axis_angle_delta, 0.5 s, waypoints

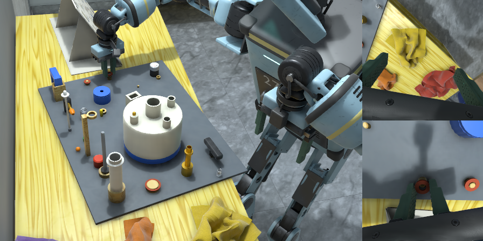R 301 -634 863, 1 1 -100, 100 -4 1, 23. L 400 161 1162, 0 0 -100, 0 100 0, 110. Base. Camera 1127 541 1911, -54 -52 -67, -73 68 6

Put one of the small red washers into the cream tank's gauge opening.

right position: 6.8 14.1 9.7; rotation: -0.32 0.95 0.02 0.1; gripper: 1.7
left position: 0.0 0.0 0.0
base: 0.0 0.0 0.0
